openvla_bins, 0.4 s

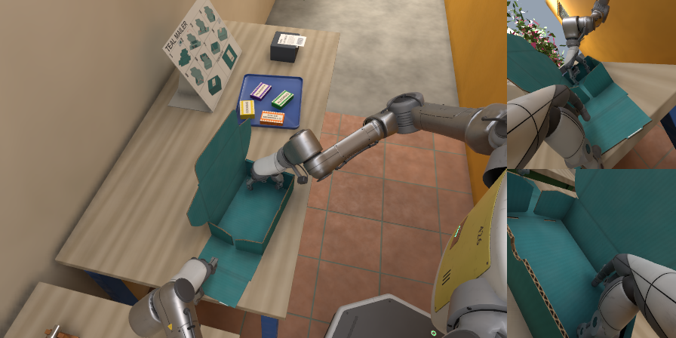R 36 59 1152, 3 53 84, -100 0 3, 44, tips 12 11 134, 17 96 135, 7 47 77, -11 44 68. L -122 302 954, 13 44 89, -41 84 -36, 28, tips 15 -20 122, 17 -82 124, 6 -47 80, -11 -43 71. Base. Camera 957, -3 -62 -78

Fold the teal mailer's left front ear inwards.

128 129 128 128 128 128 116 128 128 128 128 128 128 128 128 129 128 128 128 129 132 130 128 127 127 70 128 128 128 128 128 128 128 128 128 128 128 128 128 128 128
